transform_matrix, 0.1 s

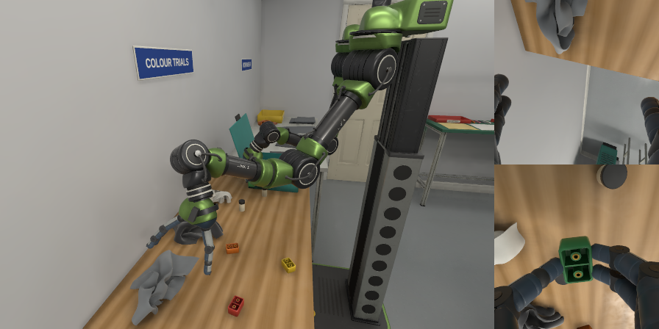R 477 87 977, 0 13 -99, -100 -1 0, 25, tips 0 -21 144, 12 21 147, -12 21 146. L 531 686 1059, 33 34 -88, -94 6 -33, 126, tips 0 75 145, 12 -74 147, -12 -74 147. Base. Camera 270 1124 1494, 20 -90 -38, -98 -21 0
right matrix: 0.011 -1.000 0.001 0.477 -0.991 -0.011 0.134 0.087 -0.134 -0.003 -0.991 0.977; gripper: 0.025; thumb: 0.000 -0.021 0.144; index: 0.012 0.021 0.147; middle: -0.012 0.021 0.146
left matrix: 0.059 -0.941 0.334 0.531 -0.937 0.063 0.343 0.686 -0.344 -0.333 -0.878 1.059; gripper: 0.126; thumb: 0.000 0.075 0.145; index: 0.012 -0.074 0.147; middle: -0.012 -0.074 0.147
base: 0.000 0.000 0.000

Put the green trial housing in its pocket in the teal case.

right matrix: 0.010 -1.000 -0.002 0.459 -0.992 -0.011 0.125 0.028 -0.125 0.001 -0.992 0.979; gripper: 0.010; thumb: 0.000 -0.009 0.140; index: 0.012 0.011 0.143; middle: -0.012 0.011 0.143
left matrix: 0.060 -0.941 0.334 0.531 -0.937 0.062 0.343 0.686 -0.343 -0.333 -0.878 1.059
